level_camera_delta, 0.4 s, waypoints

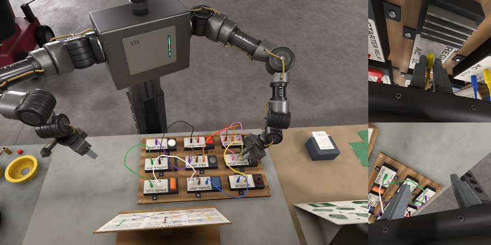R -372 743 443, 12 98 17, -80 0 60, 69. L 285 964 537, -50 87 -8, 15 0 -99, 13. Base. Camera 1032, 0 79 62, 100 0 0

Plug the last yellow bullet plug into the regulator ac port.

R500500500 L510481502500500500510 B500500500
